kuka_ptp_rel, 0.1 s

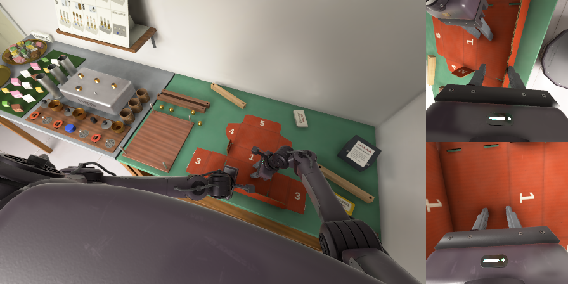R joints 29 2 -27 38 -48 -42 -27, 494 -32 17, 0 35 -94, 100 1 1, 40. L joints 12 33 -69 98 3 -54 -16, 393 42 88, 47 -15 -87, -88 -8 -47, 51. Torso joints 946. Base. Camera 113 25 841, 48 18 -86, 36 -93 0

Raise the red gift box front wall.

R: PTP_REL {A1 -0.04, A2 0.02, A3 -0.01, A4 0.08, A5 -0.01, A6 -0.02, A7 0.03}
R: GRIP(40.1)
L: PTP_REL {A1 0.32, A2 -1.50, A3 3.25, A4 -3.15, A5 -4.77, A6 2.92, A7 1.55}
L: GRIP(50.0)
